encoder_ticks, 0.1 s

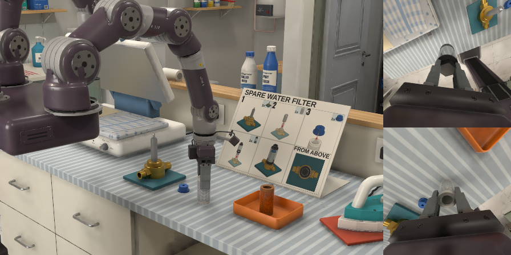R joints -2 56 31 73 1 21 -145, 479 -172 63, -1 0 -100, -55 -84 0, 38. L joints 19 8 26 103 0 42 133, 394 304 335, 0 0 -100, -46 -89 0, 32. Torso joints 923. Base. Camera -488 -1241 641, 63 73 -27, 76 -65 0
2023,2682,2403,2875,2055,2283,395,38,2268,2143,2343,3221,2053,2531,3561,32,923,0,0,2048

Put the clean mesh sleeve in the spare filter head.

2022,2665,2403,2887,2055,2287,397,0,2268,2143,2343,3222,2053,2531,3560,0,923,0,0,2048
